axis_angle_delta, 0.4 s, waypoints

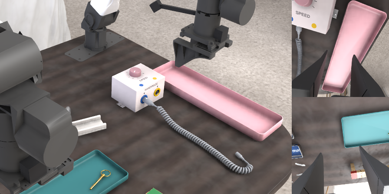R 399 -294 117, -4 3 -100, 6 100 3, 75. L 388 252 107, -2 0 -100, 3 100 0, 51. Camera 838 -577 635, -46 68 -57, 80 59 7

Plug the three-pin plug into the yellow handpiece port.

left position: -2.1 -10.3 -2.3; rotation: 0.08 -0.22 -0.97 5.8; gripper: 3.5
